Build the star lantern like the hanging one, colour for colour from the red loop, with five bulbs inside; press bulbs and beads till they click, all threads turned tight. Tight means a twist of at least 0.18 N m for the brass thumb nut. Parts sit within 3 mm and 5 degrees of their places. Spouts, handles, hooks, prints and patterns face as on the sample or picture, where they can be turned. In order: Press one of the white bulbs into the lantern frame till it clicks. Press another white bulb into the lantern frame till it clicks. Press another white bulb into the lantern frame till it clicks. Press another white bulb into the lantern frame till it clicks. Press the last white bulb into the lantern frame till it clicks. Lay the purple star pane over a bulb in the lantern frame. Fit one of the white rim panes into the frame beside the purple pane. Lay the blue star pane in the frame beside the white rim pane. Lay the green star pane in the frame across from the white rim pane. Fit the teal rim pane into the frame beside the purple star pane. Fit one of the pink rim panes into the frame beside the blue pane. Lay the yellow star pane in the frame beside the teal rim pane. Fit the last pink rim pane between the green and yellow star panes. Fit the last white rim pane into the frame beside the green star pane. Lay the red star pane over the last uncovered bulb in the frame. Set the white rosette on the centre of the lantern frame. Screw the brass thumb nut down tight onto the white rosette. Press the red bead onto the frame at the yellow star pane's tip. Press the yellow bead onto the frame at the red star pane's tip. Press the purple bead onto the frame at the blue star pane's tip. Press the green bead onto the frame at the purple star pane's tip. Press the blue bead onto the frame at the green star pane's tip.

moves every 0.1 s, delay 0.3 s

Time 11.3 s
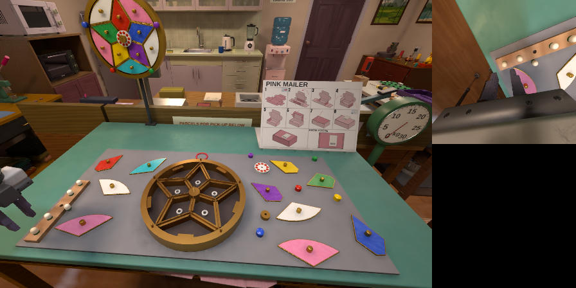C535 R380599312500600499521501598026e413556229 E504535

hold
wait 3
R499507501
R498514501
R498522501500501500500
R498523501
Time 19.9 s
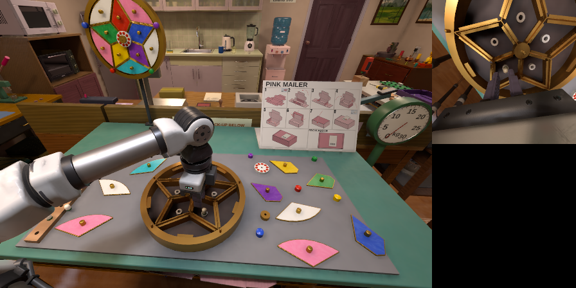C535 R486600327499600500521500598019e417552270 E504535

R442501498e497496458
R442500497e499498464
R442500498
R442501498e500501474
R442500498e503492476
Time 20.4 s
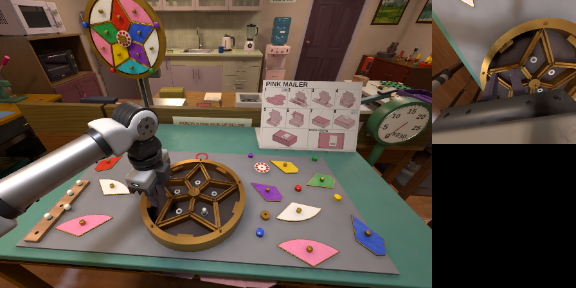C534 R456597326499600500521500598026e412555250 E504535

R442499497e503494481
R442500498
R442501498
R442501498
R442501497
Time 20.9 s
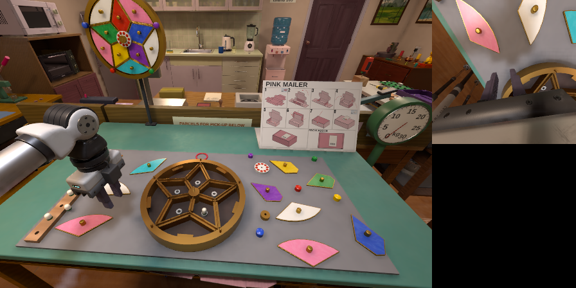C534 R430597325499600500521500598026e412555238 E504535

R442501498
R443502498
R445506498
R453511499
R465517500
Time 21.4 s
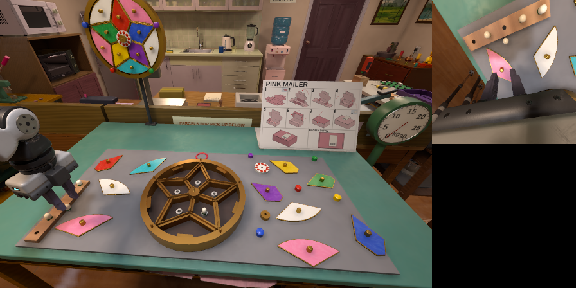C535 R398597324500600500521500598026e412559236 E504535

R479519500
R491516501
R499511501500500501500
R501505501
hold
